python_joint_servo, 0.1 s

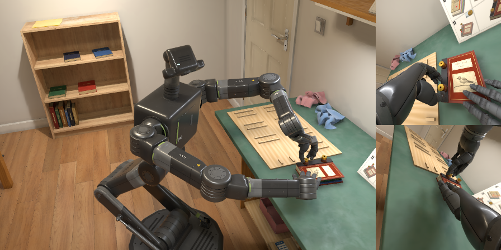R joints 91 13 -91 46 135 -64 -78, 613 14 -6, -1 23 -97, -10 97 23, 30, tips 55 104 74, 27 144 97, 4 153 102, -18 145 97, -40 123 85. L joints 106 26 -98 88 64 -104 120, 587 175 61, 1 -1 -100, -49 -87 0, 27, tips 15 -26 124, 24 -68 125, 6 -68 125, -10 -41 66, -21 -39 59. Torso joints 180. Base. Camera 758 -1066 955, -44 74 -51, 88 48 -6
right.servo_j([1.588, 0.228, -1.584, 0.800, 2.361, -1.111, -1.367])
right.gripper.move(0.030)
right.move_thumb(0.055, 0.104, 0.074)
right.move_index(0.027, 0.144, 0.097)
right.move_middle(0.004, 0.153, 0.102)
right.move_ring(-0.018, 0.145, 0.097)
right.move_little(-0.040, 0.123, 0.085)
left.servo_j([1.846, 0.450, -1.709, 1.535, 1.118, -1.820, 2.093])
left.gripper.move(0.027)
left.move_thumb(0.015, -0.026, 0.124)
left.move_index(0.024, -0.068, 0.125)
left.move_middle(0.006, -0.068, 0.125)
left.move_ring(-0.010, -0.041, 0.066)
left.move_little(-0.021, -0.039, 0.059)
torso.move(0.180)
base.move(0.000, 0.000, 0.000)

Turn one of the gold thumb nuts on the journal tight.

right.servo_j([1.599, 0.212, -1.618, 0.792, 2.331, -1.115, -1.338])
right.gripper.move(0.015)
right.move_thumb(0.056, 0.104, 0.075)
right.move_index(0.027, 0.144, 0.096)
right.move_middle(0.004, 0.132, 0.119)
left.servo_j([1.902, 0.354, -1.800, 1.382, 1.293, -1.881, 2.308])
left.move_index(0.024, -0.068, 0.126)
left.move_little(-0.021, -0.039, 0.058)
torso.move(0.179)
